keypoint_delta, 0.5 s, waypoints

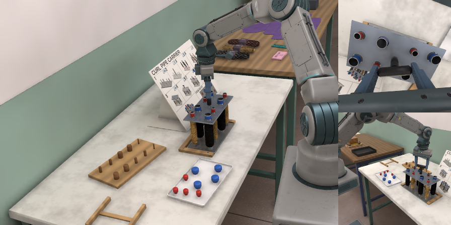R 83 700 1506, 0 100 0, -6 0 -100, 63. Base. Camera 906, -5 46 89, 99 10 0

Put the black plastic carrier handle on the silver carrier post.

R500510500499499495500499506 B500500500
